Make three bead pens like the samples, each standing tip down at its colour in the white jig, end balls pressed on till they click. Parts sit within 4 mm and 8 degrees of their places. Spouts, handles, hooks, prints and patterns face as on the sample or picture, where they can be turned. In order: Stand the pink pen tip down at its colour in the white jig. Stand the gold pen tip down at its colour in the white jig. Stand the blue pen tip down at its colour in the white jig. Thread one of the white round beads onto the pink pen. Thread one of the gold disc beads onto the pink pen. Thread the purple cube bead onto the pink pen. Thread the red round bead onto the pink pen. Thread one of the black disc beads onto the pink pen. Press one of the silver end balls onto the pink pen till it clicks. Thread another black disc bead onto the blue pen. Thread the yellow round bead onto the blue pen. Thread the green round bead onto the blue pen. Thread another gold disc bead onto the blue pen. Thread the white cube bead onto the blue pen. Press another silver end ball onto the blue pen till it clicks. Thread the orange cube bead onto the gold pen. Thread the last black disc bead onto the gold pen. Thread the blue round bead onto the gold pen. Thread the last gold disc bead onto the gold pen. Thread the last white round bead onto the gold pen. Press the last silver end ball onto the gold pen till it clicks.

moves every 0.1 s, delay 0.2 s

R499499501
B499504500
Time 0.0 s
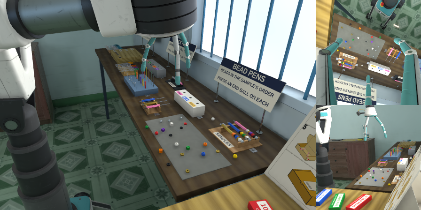C527 R510561432500600500479500598175t500404700i583548700m417548700e499501342

B498515500
B496531500
B493545500
B491554500
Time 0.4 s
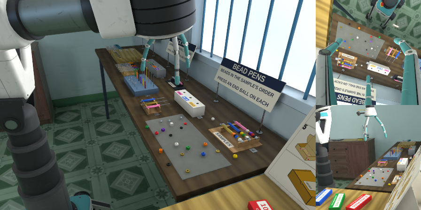C527 R509561434500600501479499598175t500404700i583548700m417548700e498501345

B491558500
B492557500
B492551500
B493541500
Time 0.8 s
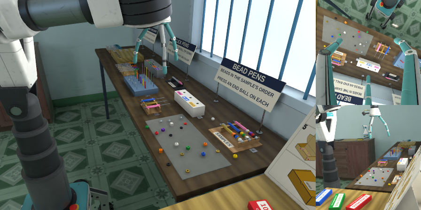C527 R499561460500600500479500598175t500404700i583548700m417548700e491500368

B495528501
B498514501
hold
hold
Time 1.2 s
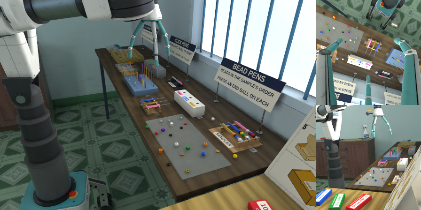C527 R493561476500600499479501598175t500404700i583548700m417548700e483501384

hold
hold
hold
hold
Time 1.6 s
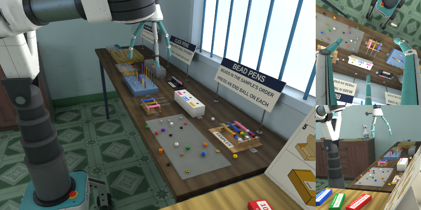C527 R494561473500600501479499598175t500404700i583548700m417548700e483501383

hold
hold
hold
hold
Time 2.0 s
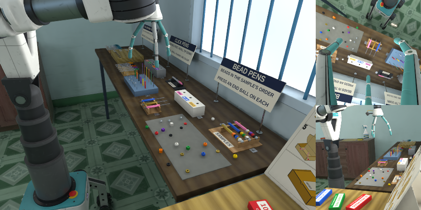C527 R494561475500600500479500598175t500404700i583548700m417548700e483501384

hold
hold
hold
hold
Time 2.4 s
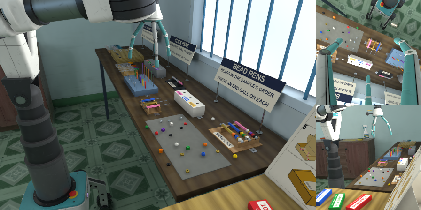C527 R494561474500600500479500598175t500404700i583548700m417548700e483501384

hold
R497498502
hold
hold
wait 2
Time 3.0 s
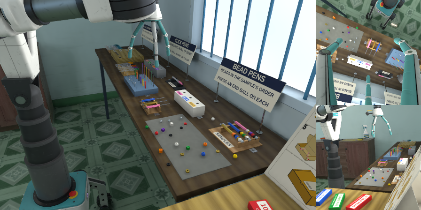C527 R493561475500600500479500598175t500404700i583548700m417548700e483501384

Rt500505500i496498500m504498500
Rt500517503i484491504m516491504
Rt500529507i475486507m525486507
Rt500529505i475485505m525485505
Rt500529503i475485503m525485503
Rt500529500i475485501m525485501
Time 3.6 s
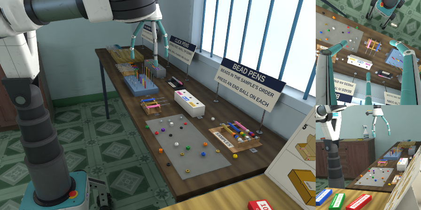C527 R493561475500600500479500598130t500429705i562536705m438536705e483501384

Rt500529498i475486499m525486499
Rt500528496i481489497m519489497
Rt500528494i487493496m513493496
Rt500527492i491495496m509495496
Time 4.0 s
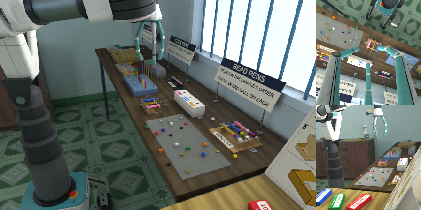C527 R493561475500600500479500598053t500469705i529517706m471517706e483501384

Rt500526490i492496496m508496496
Rt500525488i495497497m505497497
Rt500524487
Rt500510494
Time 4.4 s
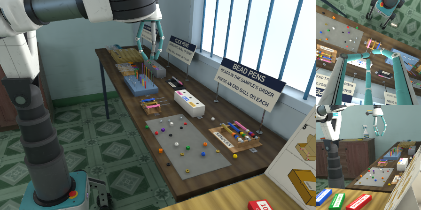C527 R493561475500600500479500598017t500507693i516510700m484510700e483501384

Rt500521484
Rt500521483
Rt500520482
Rt500514483
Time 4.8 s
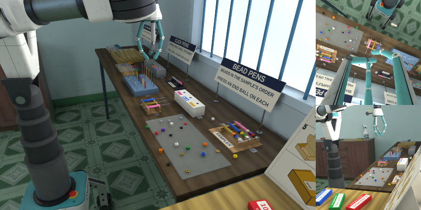C527 R493561475500600500479500598029t500528680i515509699m485509699e483501384

hold
hold
Rt500501498
hold
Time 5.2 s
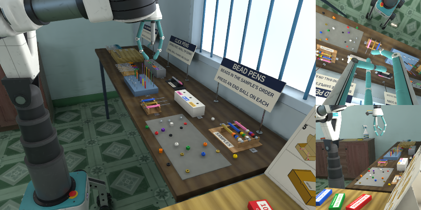C527 R493561475500600500479500598046t500553655i515509699m485509699e483501384

hold
R499501501501498500500
R500504501502495500500
R500508500504490501500
R501511499506486501500
R502514498507483501500
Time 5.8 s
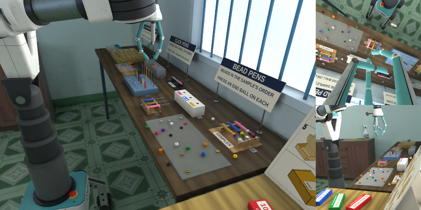C527 R493561475500600501477499597046t500553654i515509699m485509699e483501384

R503516498508481502500
R503518498508480502500
R503518499509480502500
R503517499509480501500
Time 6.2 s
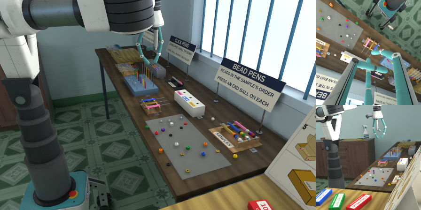C527 R494566475497600509459491591046t500553654i515509699m485509699e483507379

R503517499509480501500
R503518499508480501500
R503518499508480502500
R504518499509480502500
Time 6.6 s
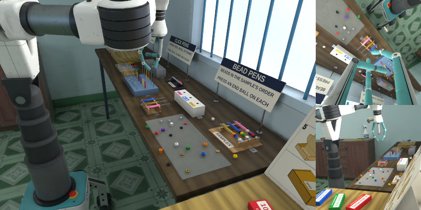C527 R495573474491598519436480574046t500553654i515509699m485509699e481516372

R504518499509481502500e496515491
R504518499509480501500
R503517500508480501500
R503517500509480501500
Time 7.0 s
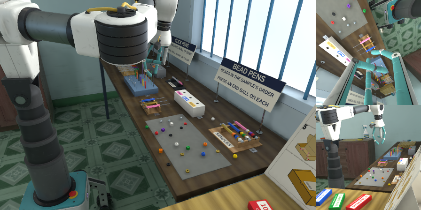C527 R497579474484595525423472557046t500553654i515509699m485509699e480521369

R503518500509480502500
R504518499509480502500
R504518500508480502500
R504518500508480501500
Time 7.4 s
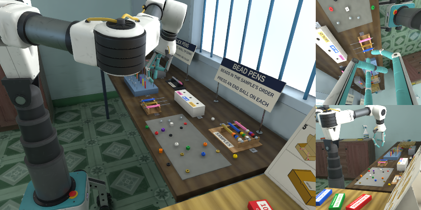C527 R498586474474592531411465530046t500553654i515509699m485509699e479528368

R504518501508480501500
R503518500509480501500
R504517500509480502500
R503518500509480502500e501511513
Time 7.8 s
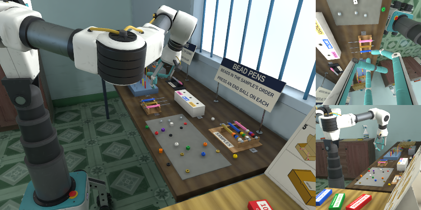C527 R499593474465588533408462504046t500553654i515509699m485509699e479533371

R504518501508480501500
R503518501508480501500
R504518501508481501500
R503518501508481502500
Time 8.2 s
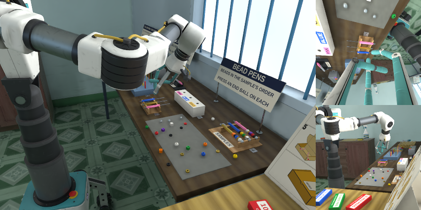C527 R500599474455583532411461478046t500553654i515509699m485509699e479537377

R502519503508482501500
R500521506506486501500
R498521508504490500500
R497518508
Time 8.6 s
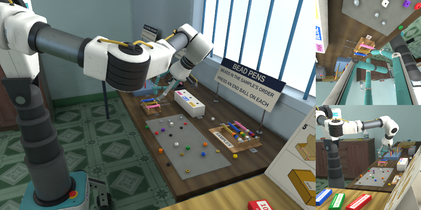C527 R501606474446579529419462454046t500553654i515509699m485509699e480541384

R497514507
R497509506500499500500
R497506504
hold
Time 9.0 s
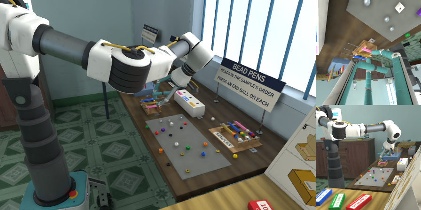C527 R500611476444578527423463448046t500553654i515509699m485509699e479544388

hold
hold
hold
hold
hold
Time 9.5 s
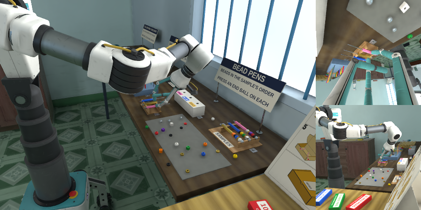C527 R500613477444578527423463448046t500553654i515509699m485509699e479545389

hold
R499502502
R500505503
R499510506
R498512507e499503507
R497512507
R498509506
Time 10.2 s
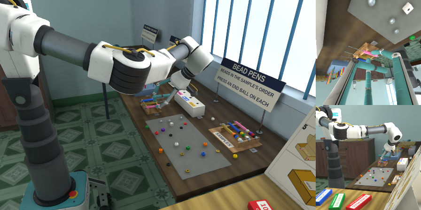C527 R500616479444578527423463448046t500553654i515509699m485509699e479546391

hold
R498502502
hold
hold
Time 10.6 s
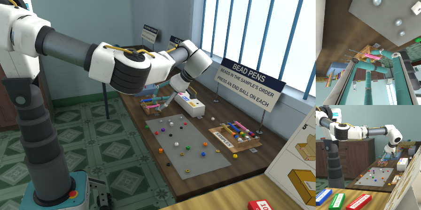C527 R500619480444578527423463448046t500553654i515509699m485509699e479547393

hold
Ri497498500m503498500
Ri495497499m505497499
Ri495497498m505497498
Ri495497498m505497498
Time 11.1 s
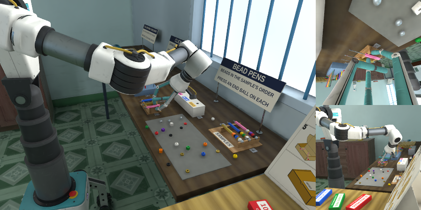C527 R499619480444578527423463448043t500553654i513508699m487508699e479547392

Ri495498499m505498499
hold
hold
hold
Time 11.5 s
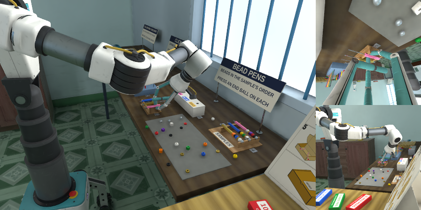C527 R499619480444578527423463448038t500553654i510505699m490505699e479547392

hold
R499491500
R500483499500501499500
R502474501501502494500
R504472503501503489500
R506476507502504484500
R507482510502505481500e500488477
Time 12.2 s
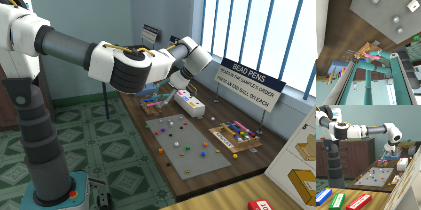C527 R500614480447580528421466449038t500553654i510505699m490505699e480544388

R507487511503505479500
R506489511503505479500
R506490512503505479500
R506489513503506479500
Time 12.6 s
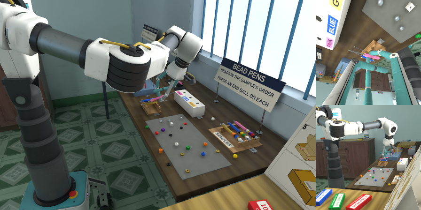C527 R504609483466588532413483453038t500553654i510505699m490505699e479541382

R507490513503506478500
R506490512503506478500
R506490512503506478500
R506491512503506479500
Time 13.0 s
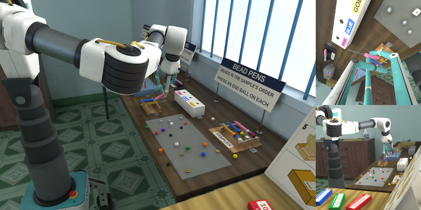C527 R509606487492593536409508458038t500553654i510505699m490505699e478540377

R506491513503505479500
R507492513502505479500
R507492514502506478500
R507492514503506478500
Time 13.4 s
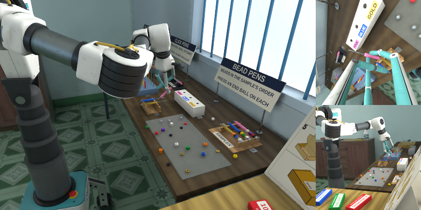C527 R514602492521590538413535466038t500553654i510505699m490505699e477543375

R507492513503506478500
R507492512503506478500
R507493513503506478500
R507493514503505478500
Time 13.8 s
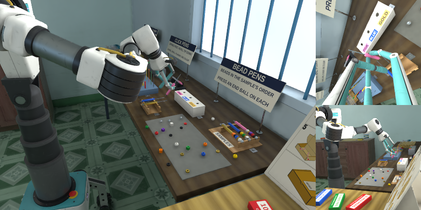C527 R519599496546580538423557473038t500553654i510505699m490505699e476548379

R508493514503505478500
R508494513502506478500
R508494513502506478500
R509495513502505479500
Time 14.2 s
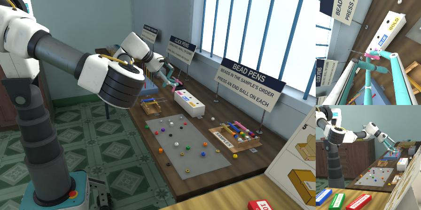C527 R523597500565567537436574479038t500553654i510505699m490505699e475553383

R512498513502504483500
R516502512502503488500
R515504510501502493500
R512505507
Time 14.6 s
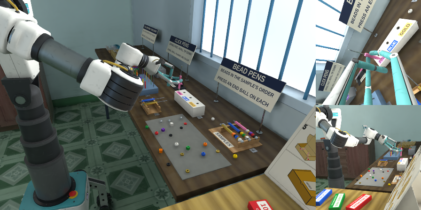C527 R528594504582546533456589484038t500553654i510505699m490505699e473559391

R508503505500500498500e502497503
R505502503
R503500502
hold
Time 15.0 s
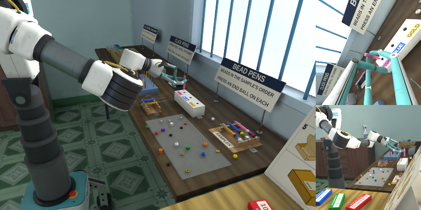C527 R533596506585542532460591485038t500553654i510505699m490505699e473559393

hold
hold
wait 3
R498504500
R497509500501500500500
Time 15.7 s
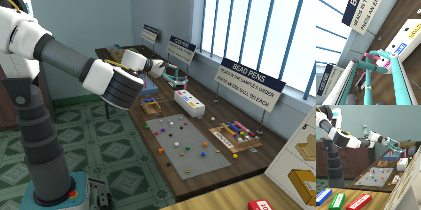C527 R534596507585542532461591485038t500553654i510505699m490505699e473559394

R497515500
R498517500
R499519500
R499521501
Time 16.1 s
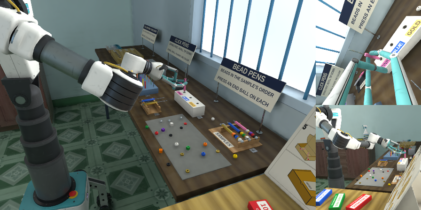C527 R533599506585542532460591486038t500553654i510505699m490505699e473561393

R499520501
R499515501
R499509501
hold
